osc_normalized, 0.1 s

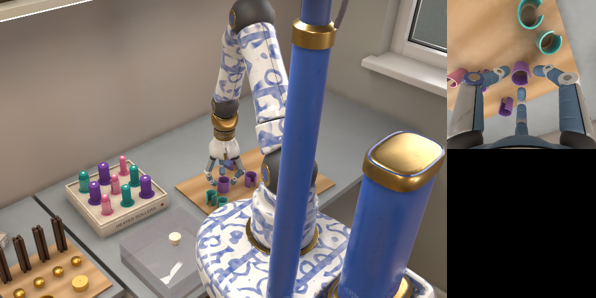R 416 -172 836, 0 -1 -100, 93 37 0, 46, tips 0 -31 147, 27 16 146, -26 15 147. Base. Camera -419 674 1750, 58 -59 -56, -70 -71 2

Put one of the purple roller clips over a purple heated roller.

[-0.001, 0.000, -0.019, 0.000, 0.000, 0.000, 0.51, 0.000, 0.007, 0.000, 0.000, 0.000, 0.000, 0.000, 0.000, 0.000, 0.000, 0.000, 0.000]
